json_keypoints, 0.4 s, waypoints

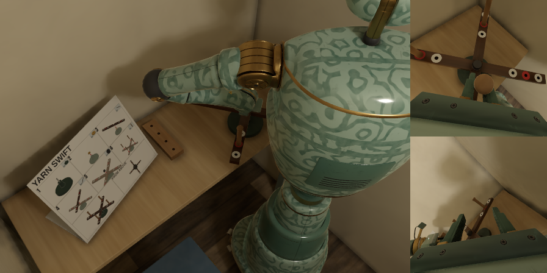R 358 -47 230, 69 72 -12, 53 -61 -59, 62. L 278 224 174, 58 -13 -80, -21 -98 1, 17. Base. Camera -690 325 1261, 60 4 -80, 7 -100 0
{"right": {"points": [275.3, -133.3, 244.3, 336.2, -22.6, 254.2, 379.3, -72.1, 205.7]}, "left": {"points": [208.8, 239.6, 270.1, 274.5, 206.3, 173.6, 282.2, 242.4, 173.4]}, "base": [0.0, 0.0, 0.000]}

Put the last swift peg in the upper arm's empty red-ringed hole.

{"right": {"points": [275.1, -133.4, 244.6, 336.0, -22.7, 254.5, 379.2, -72.1, 206.0]}, "left": {"points": [220.7, 122.1, 274.4, 268.9, 67.9, 178.2, 281.7, 83.3, 178.1]}}
